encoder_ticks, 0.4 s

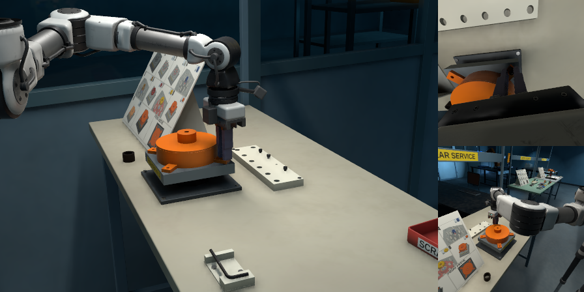R joints -65 98 95 112 -96 -82 -51, 697 78 85, 0 0 -100, 9 -100 0, 13. Torso joints 674. Base. Camera 263 -946 490, 36 87 -33, 92 -39 -3
1307,3166,3130,3318,960,1113,1469,13,674,0,0,2048

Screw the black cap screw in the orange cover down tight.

1310,3193,3148,3316,938,1138,882,13,673,0,0,2048
